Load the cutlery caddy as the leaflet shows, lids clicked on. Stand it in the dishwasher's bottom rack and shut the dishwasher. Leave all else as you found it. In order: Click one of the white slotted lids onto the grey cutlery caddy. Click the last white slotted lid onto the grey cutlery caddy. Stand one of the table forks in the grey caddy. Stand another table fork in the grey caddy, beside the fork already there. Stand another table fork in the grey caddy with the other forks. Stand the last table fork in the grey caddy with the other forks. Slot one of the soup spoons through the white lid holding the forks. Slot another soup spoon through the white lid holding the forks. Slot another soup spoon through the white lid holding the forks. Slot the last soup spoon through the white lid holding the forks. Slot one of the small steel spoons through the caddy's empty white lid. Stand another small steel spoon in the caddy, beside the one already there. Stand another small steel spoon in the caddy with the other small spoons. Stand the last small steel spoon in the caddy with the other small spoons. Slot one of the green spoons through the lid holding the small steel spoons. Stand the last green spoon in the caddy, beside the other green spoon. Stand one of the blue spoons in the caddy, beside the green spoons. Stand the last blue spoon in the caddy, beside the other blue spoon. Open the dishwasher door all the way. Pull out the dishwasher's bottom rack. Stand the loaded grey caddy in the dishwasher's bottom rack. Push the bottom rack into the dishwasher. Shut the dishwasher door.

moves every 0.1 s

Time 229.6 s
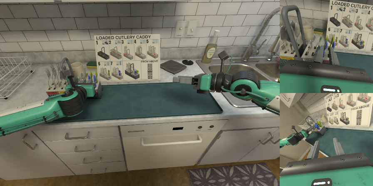C541 R535578360419527552559538571042e652571274 L431599385491524597599508507017e356582285 E497541

R495430507521502531500 L475505451
R503429502521503531500e498507502 L463516452499500500500
R511431497521503531500e498507502 L456523454498501499500
R519432491521503531500 L452525454
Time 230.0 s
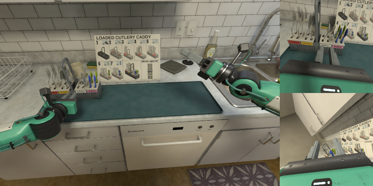C541 R537545362423468555543538582042e652574274 L415606363492526596600507507017e344579264 E497541

R523440490518503530500 L452526454499501500500
R516468503503504525500 L455526454498501500500
R505498520486503520500 L457526454498501500500
R497515528478502517500e489508521 L462528453497501500500
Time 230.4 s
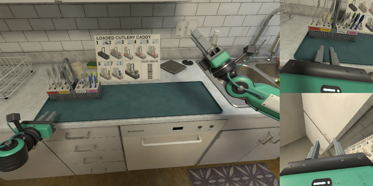C541 R543535366441447561532554578042e650579278 L396617343493528596600507505017e336568235 E497541

R494521528476503515500 L468530451496502500500
R493525526474504513500 L475530448495502500500
R492530524474505512500 L481531445494503500503
R492536522474506510500 L487533444494503499500e504478473
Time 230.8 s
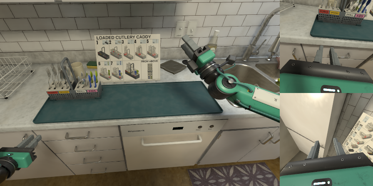C541 R539547378455463581523583550042e645579287 L385630321497535594600507501020e337554218 E497541

R492542521473508507500 L492535442493504499500
R493545516473510504500 L498536442492504499500
R494548512473511501500 L502537440491504500504
R498549507474513499500e484496522 L505537439491504500500
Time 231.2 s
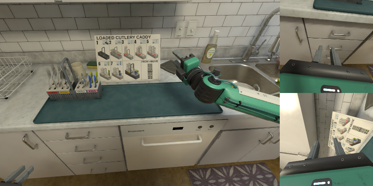C541 R537567384469496595523597511042e640579296 L385646295503546589600506494024e338548212 E497541

R502549502475515496500e484496522 L505537438491505499500
R506546495477517494500e484499521 L505538438491505499500
R511542491479518493500e482501520 L505538438491505499504
R516536487481519492500 L505538439491505500500
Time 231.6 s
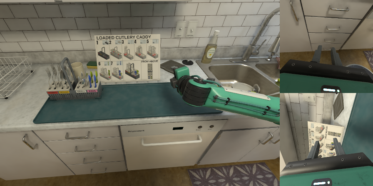C541 R540587382495530595529592473042e633578305 L387662268510557582599503486028e338549214 E497541

R519528486484519492500 L505537440491504500500
R515519488489515493500 L505533446492504500500
R510510492494509496500 L504527455493503500500
R505503496497504499500 L503519468495502500500
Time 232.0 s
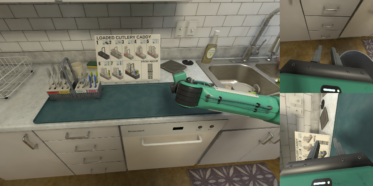C541 R545594378514543589531584455042e628579309 L389675247514565574598501481028e337558220 E497541

L502512480497502500503
L501505490
R502499499 L501501497
hold
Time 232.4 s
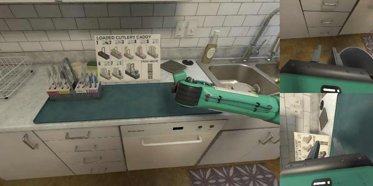C541 R545594378515543589530584454042e628579310 L389677243515567573598500480031e336561221 E497541

L501499500
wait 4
L501500500
R502500500 L502500500
hold
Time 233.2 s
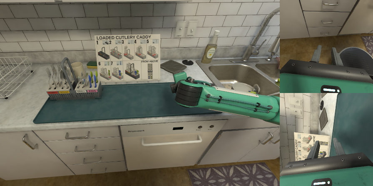C541 R546594378515543589530584454042e628579310 L389677244515567573598500480031e336561221 E497541

hold
hold
B499502498
B498509494
B496518487
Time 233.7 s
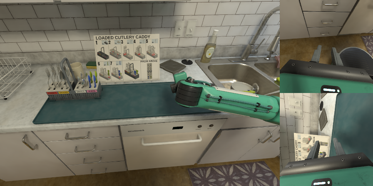C541 R545594378514543589530584454042e627579310 L389677243515567573598501480031e336562221 E497541

B494528480
B493537474
B491545468
B490552463
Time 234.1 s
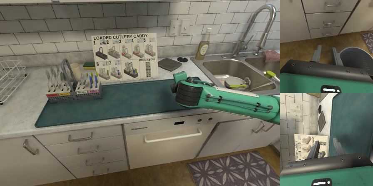C541 R545594378514543589530584454042e629579312 L389677243515567573598500480031e339562220 E497541

B489558458
B489562455
B488566453
B487568451
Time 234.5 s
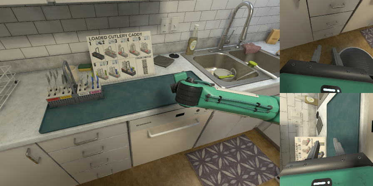C541 R545594378515543589530584454042e629579313 L389677244515567573598500480031e340562220 E497541

B487568451
B488568452
B489565454
B489561456
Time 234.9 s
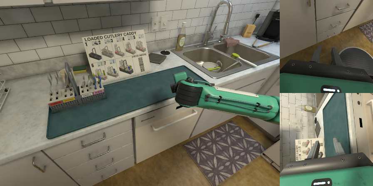C541 R546594379515543589530584455042e630579313 L390678244515567573598500480031e340562220 E497541

B489557459
B490550464
B492542470
B493534476
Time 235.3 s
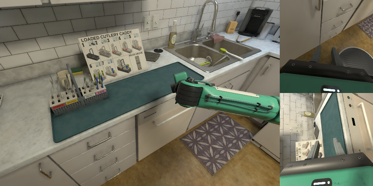C541 R546594379515543589530584455042e630579311 L390678244515567573598500479031e339562221 E497541

R503500500 B495525482
B497515489
hold
hold
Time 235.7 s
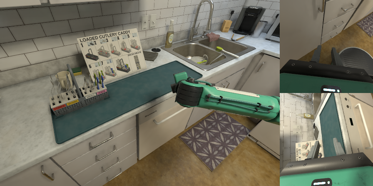C541 R546594378515543589530584454042e629579309 L390677244515567573598500479031e337561222 E497541

hold
hold
L499500499
hold
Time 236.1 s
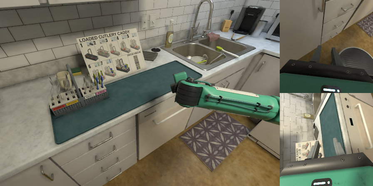C541 R546594378515543589530584455042e628579309 L389677244515567573598500480031e337562221 E497541

hold
hold
hold
R501501499 L501501499
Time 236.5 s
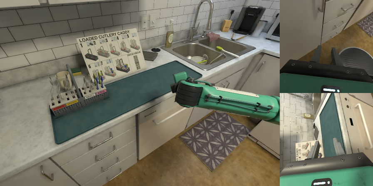C541 R546594378515543589530584455042e628579309 L389677244515567573598500480031e336561221 E497541

R501505499e500506500 L500505499e500506500
R501509499e500511500 L500509499e500510499
R501513499e500514501 L501513500e500513499
R501515499e500517501 L501515500e501516500
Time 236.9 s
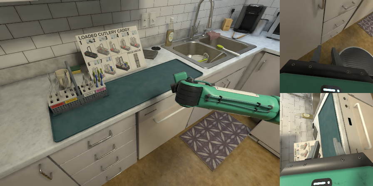C541 R546594378515543589530584454042e628577309 L389677244515567573598500480031e336560221 E497541

R501520499e500521500 L501519499e500520500
R501522499e499523500 L500522499e500523500
R500526499e499525500 L500526500e500527501
R500528499e499526499 L501528499e500529502
